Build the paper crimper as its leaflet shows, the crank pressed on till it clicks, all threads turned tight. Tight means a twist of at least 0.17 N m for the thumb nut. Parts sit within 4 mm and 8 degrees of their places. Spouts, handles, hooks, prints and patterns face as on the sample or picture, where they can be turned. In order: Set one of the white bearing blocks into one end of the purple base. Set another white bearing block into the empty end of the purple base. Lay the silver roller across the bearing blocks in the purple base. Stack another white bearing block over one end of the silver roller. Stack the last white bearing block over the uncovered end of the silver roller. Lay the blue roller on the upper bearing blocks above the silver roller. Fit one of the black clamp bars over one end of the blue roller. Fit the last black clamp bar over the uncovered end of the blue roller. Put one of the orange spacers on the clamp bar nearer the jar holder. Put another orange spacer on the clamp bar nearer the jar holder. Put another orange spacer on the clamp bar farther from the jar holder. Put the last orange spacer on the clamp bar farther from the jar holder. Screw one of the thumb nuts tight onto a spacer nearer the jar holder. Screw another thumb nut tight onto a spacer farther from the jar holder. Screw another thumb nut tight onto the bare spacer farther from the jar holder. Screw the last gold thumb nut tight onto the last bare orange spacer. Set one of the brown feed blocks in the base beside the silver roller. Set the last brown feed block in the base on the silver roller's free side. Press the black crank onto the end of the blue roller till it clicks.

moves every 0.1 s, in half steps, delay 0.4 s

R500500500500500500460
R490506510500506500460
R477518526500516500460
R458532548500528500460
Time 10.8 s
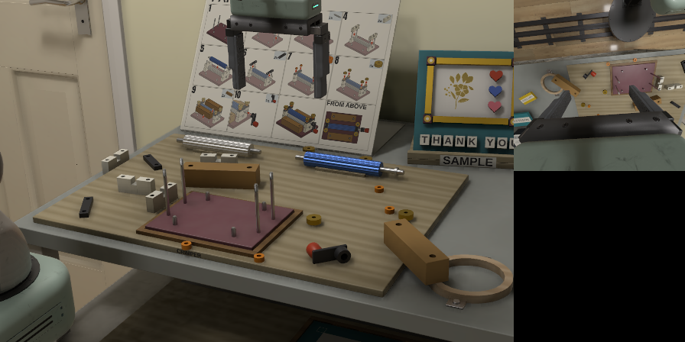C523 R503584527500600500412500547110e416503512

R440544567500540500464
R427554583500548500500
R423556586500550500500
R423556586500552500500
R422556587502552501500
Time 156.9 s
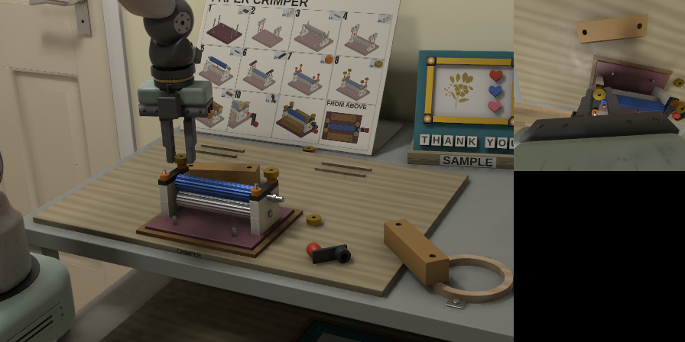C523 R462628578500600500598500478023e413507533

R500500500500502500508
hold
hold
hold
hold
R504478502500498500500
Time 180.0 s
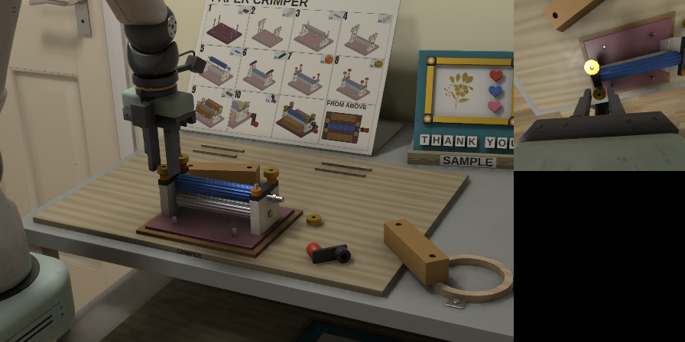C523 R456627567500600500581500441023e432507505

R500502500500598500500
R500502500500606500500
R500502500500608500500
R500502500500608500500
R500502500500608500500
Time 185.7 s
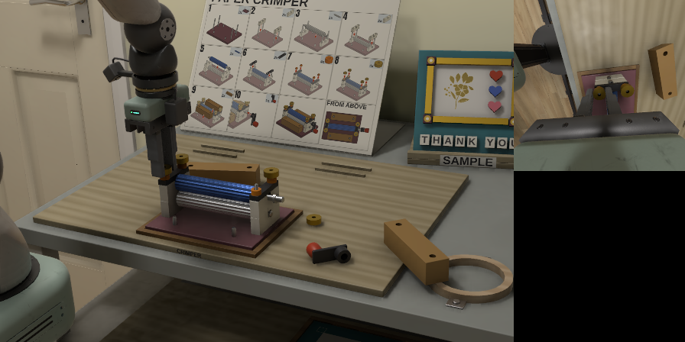C523 R456628566500600500549500587022e417504517

R500500500502568501500
R500500500502584501500
R500500500500586500500
R500500500500584500500
R500500500500580500500
R500500500500570500500
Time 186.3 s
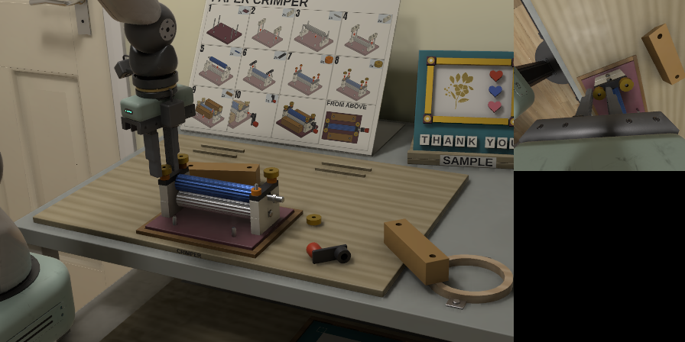C523 R456628566500600500575500566024e416504517

R500500500499558502500
R500500500500538500500
R500500500500522500500
hold
R500500500500504500500
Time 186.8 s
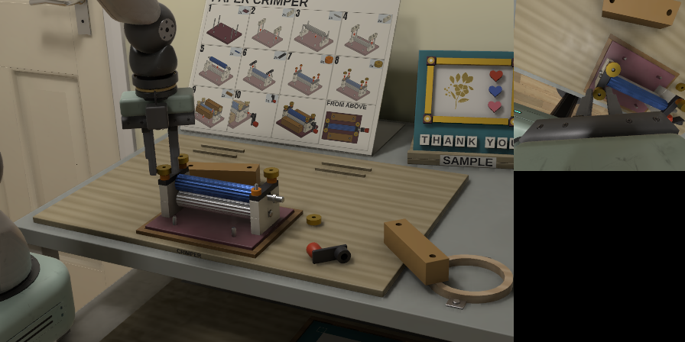C523 R456628567500600500600500506024e415504518

hold
hold
R500500500500502500510
R500500500500502500507
hold
hold
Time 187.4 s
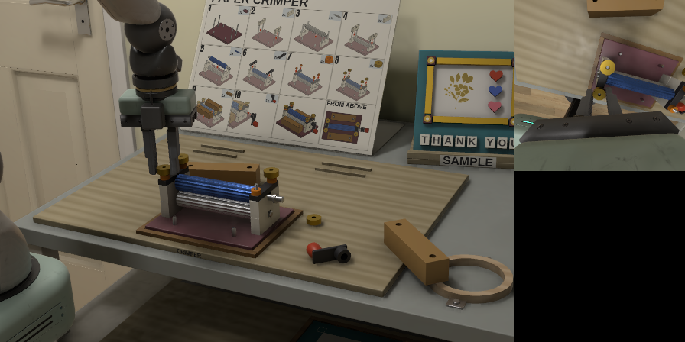C523 R456628567500600500599500487023e415504518

R501488498500498500500
R503468499
R524454497500486500500
R561452493500464500500
R594464488500444500505
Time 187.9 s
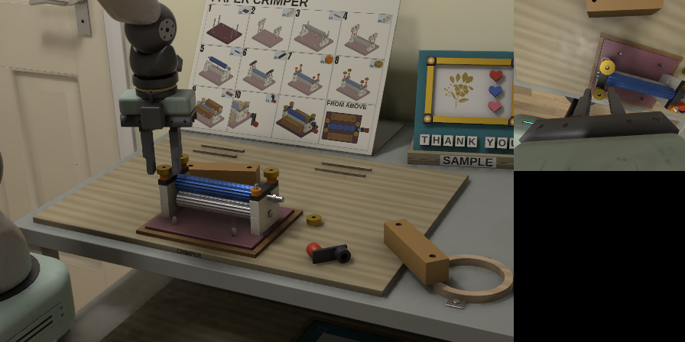C523 R456628567500600500599500486030e415504518

R612484484498434499500
R618496485498430499500e576518512
R618500485500428500500e581524506
R617504482500428500500
R616510484501430498500
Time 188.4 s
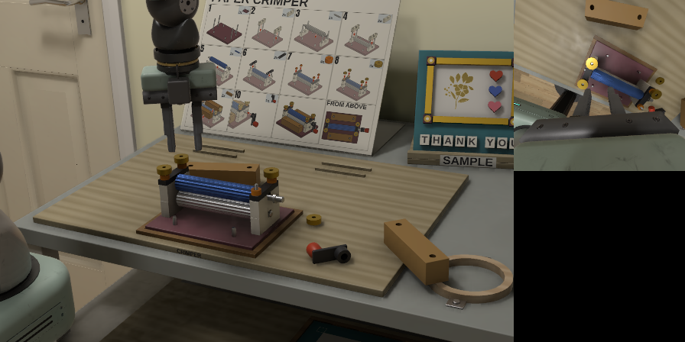C523 R469617565500600501599500512030e415504516

R603528486501438498500
R579556489500452500500
R553576495500466500500
R530584499501480498500
R514576499499490497500
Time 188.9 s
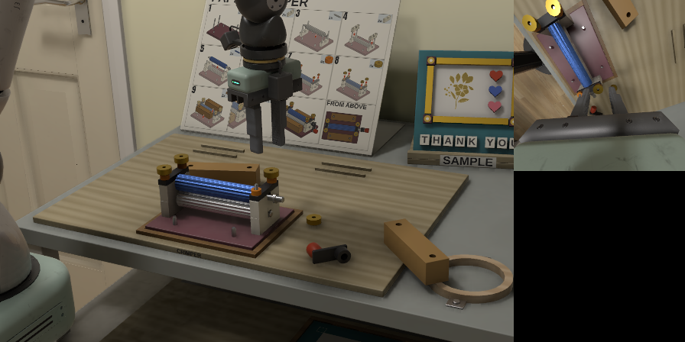C523 R501617561500600500570500571035e437511518

R504556500e529522505
R500532500
R499512497
hold
hold
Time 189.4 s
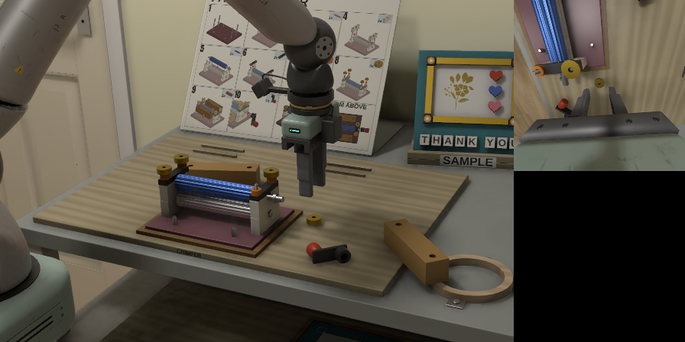C523 R515636559500600500547500588035e455522521

hold
R502516501500514500500
R500530500500528500500
R500534500500528500500
R500528500500522500500
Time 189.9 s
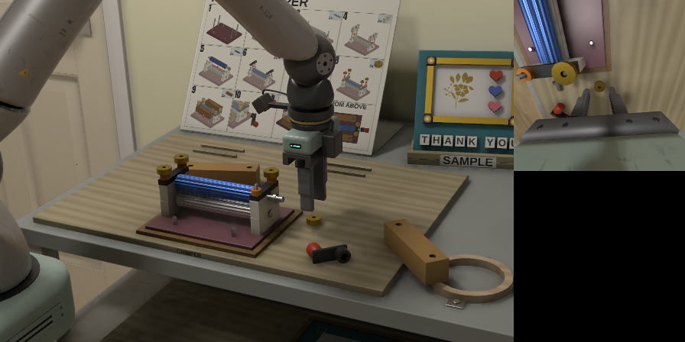C523 R515641558500600500547500588035e457523521

R500518500500514500500
R500510500
hold
R500502500
R500500500500500500483
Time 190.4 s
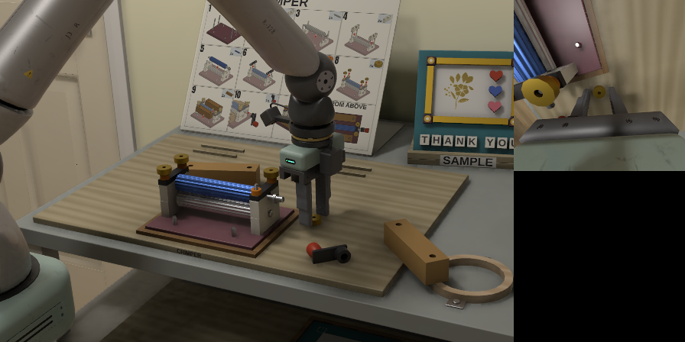C523 R515647558500600499563501578035e459526524

hold
hold
hold
hold
R500500500500500500494
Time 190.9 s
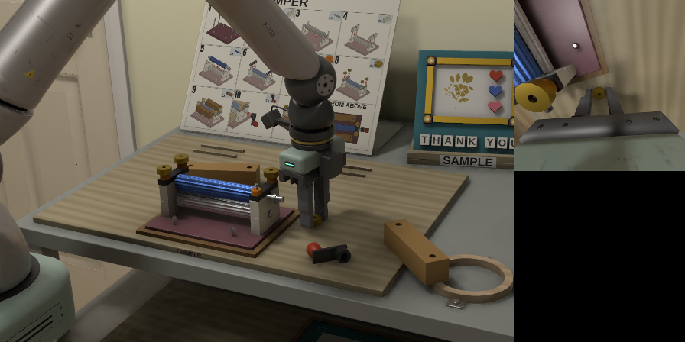C523 R515649558500600500565500576023e460527525

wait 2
R498478499500498500500
R498452499500490500500
R495426497500466500500
R490412497500438500500
R486420492500418500500
R484444491500406500500
R484462491499400502500e485486460
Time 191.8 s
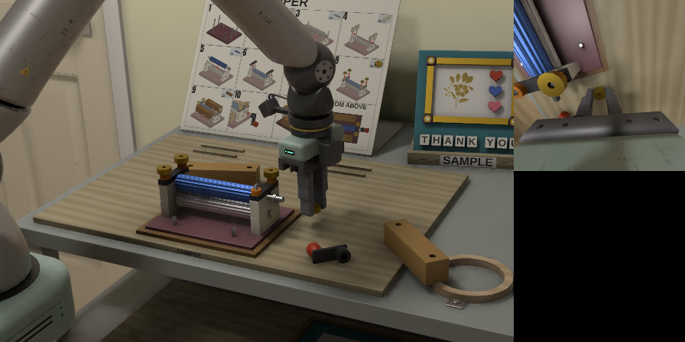C523 R515642558500600500559500580023e457524523

R482472490499398502500
R482480490500398500500
R483486493500398500500
R484490491500398500500
R484494491500398500500e499498468
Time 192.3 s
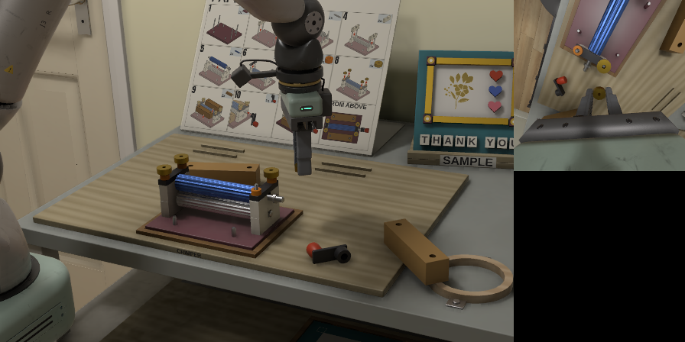C523 R511625556500600500480500598023e449516513

R482496490500398500500
R484498491500398500500
R484498491500400500500
R482500490500400500500
R483500493500398500500e506506464
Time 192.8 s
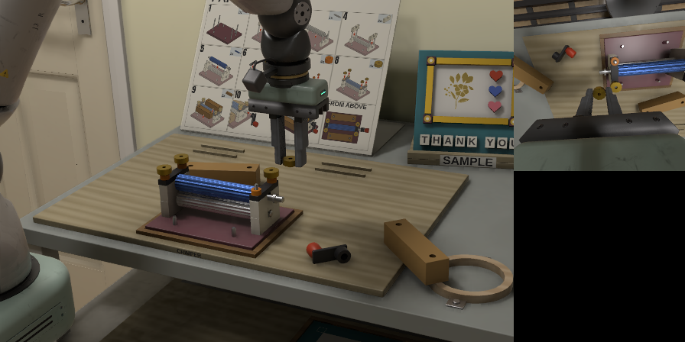C523 R506621554500600500411500547023e447515505

R483500493500398500500e508508461
R484500491500398500500e507508463
R484500491500398500500e507510463
R484500491500398500500e508512461
R484500491500398500500e511516458
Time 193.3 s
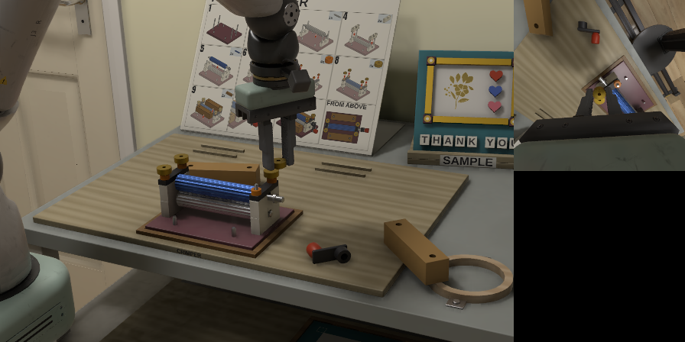C523 R502621552500600500412500453023e447515497

R482502490500398500500e515520456
R482504490500400500500
R484504491500404500500
R486506492500412500500
R491510495502436501500
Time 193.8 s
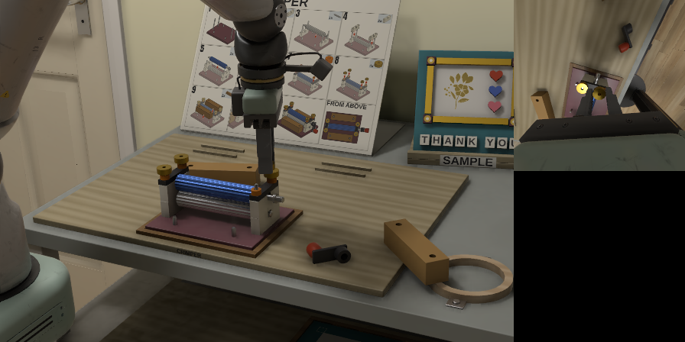C523 R497621549500600500499500400023e449518486

R493510496499460502500
R496506500500480500500
hold
hold
hold
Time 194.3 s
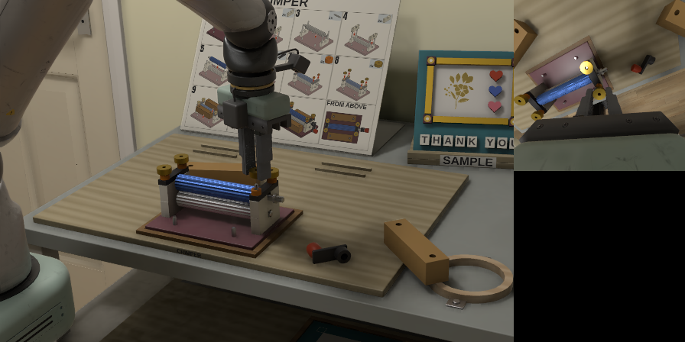C523 R493623547499600500569501427023e454525476

R500506500
R500512500
R500514500
R500512500
R500510500
R500508500500508500500
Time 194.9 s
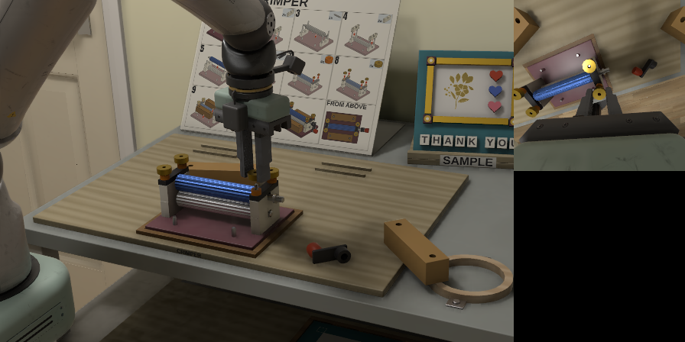C523 R493624547500600500573500431023e455526475

R500504500500546500500
R500502500500588500500
R500502500499606502500
R500502500499610502500e474470543
R500502500500610500500
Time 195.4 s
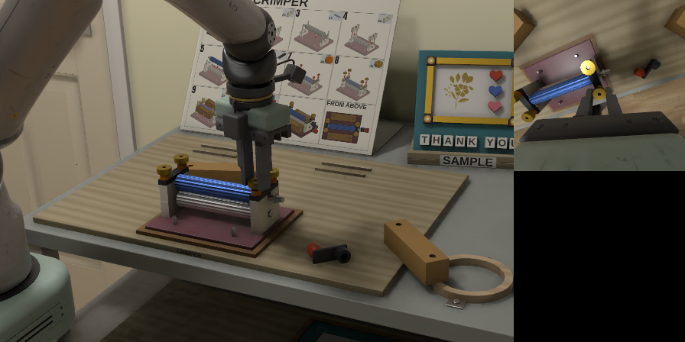C523 R493627547500600500571500429023e456526476

R501502498498610499500
R501502498497610501500
R501502498499610502500
R501502498499610502500e482486536
R501502498497608501500
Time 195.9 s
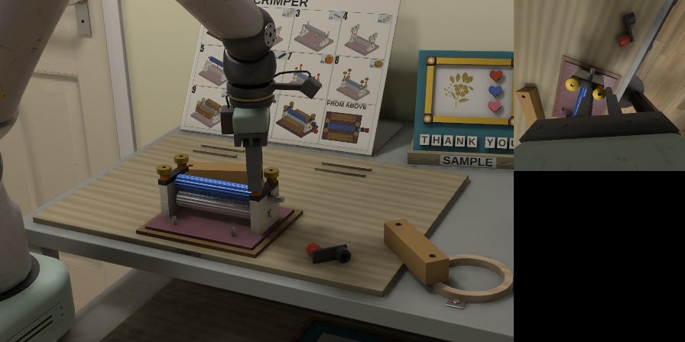C523 R493627547500600501485501401023e449518486

R501502498497610501500
R501502498499610502500
R501502498499610502500e489494524
R501502498499608502500
R501502498499610502500
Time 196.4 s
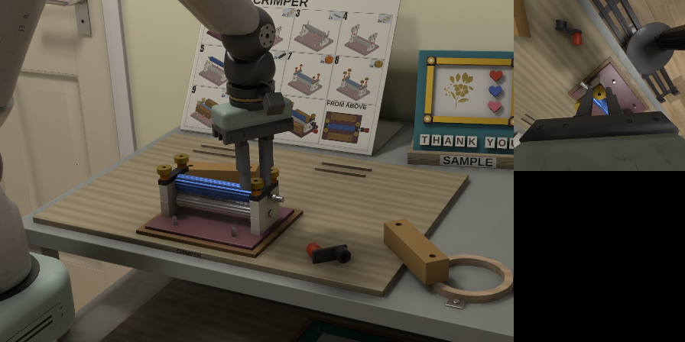C523 R493627547500600501407500464023e442512497

R500502500499610502500
R500502500499610502500
R500502500499608502500
R500502500499608502500e495498513
R500502500499610502500
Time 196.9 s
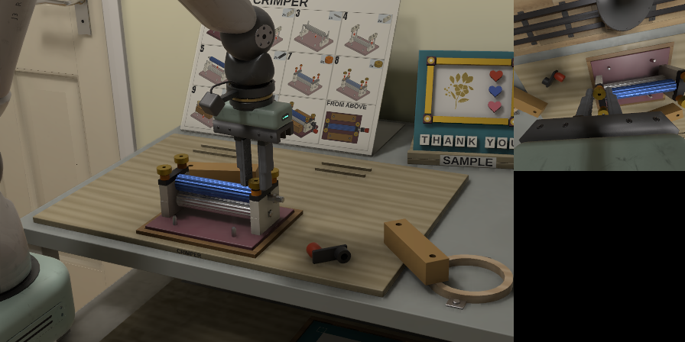C523 R493627547500600501422500563023e438510505

R500502500500610500500
R500502500500610500500
R500502500500610500500
R500502500500610500500
R499502502500608500500e497500510
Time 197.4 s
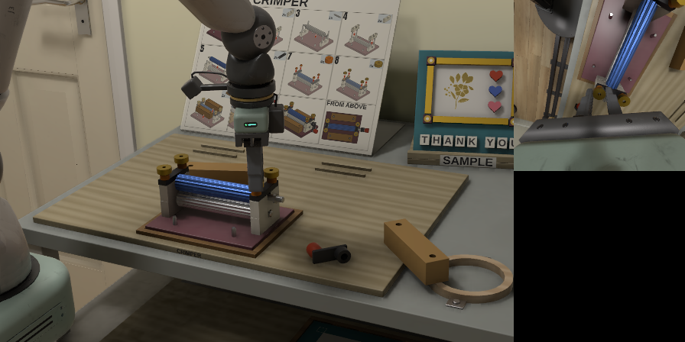C523 R493627547500600500504500600023e435509510

R499502502500608500500
R499502502500608500500
R501502503500610500500
R502502501500610500500
R502502501502602501500
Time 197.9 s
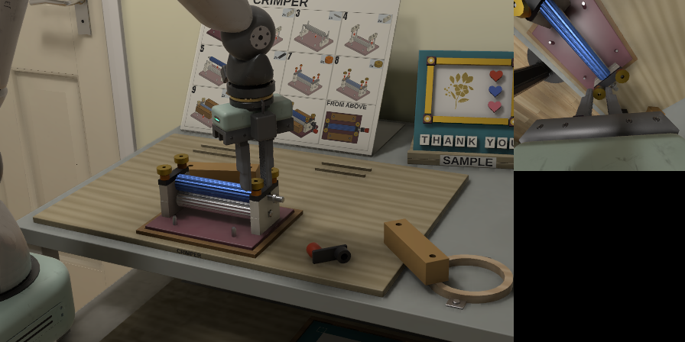C523 R493627547500600500593500537023e433509515

R502502501502562501500
R502502501500522500500
hold
hold
R502502501500498500510
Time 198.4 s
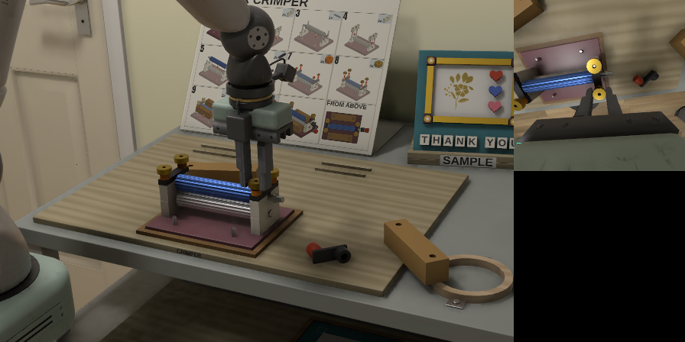C523 R493627547500600500585500447023e431508519

R502502501500498500507
hold
hold
R500500500500492500500
R500500500500452500500
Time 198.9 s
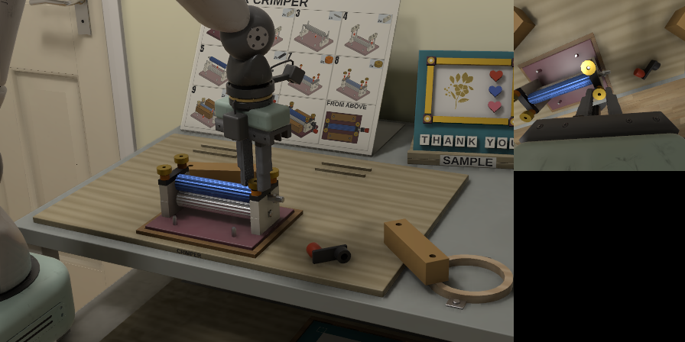C523 R493627547500600500573500432032e431508519

R500500500500412500500
R500500500500394500500e511500481
R500500500500390500500
R500500500500390500500
R499500502500390500500
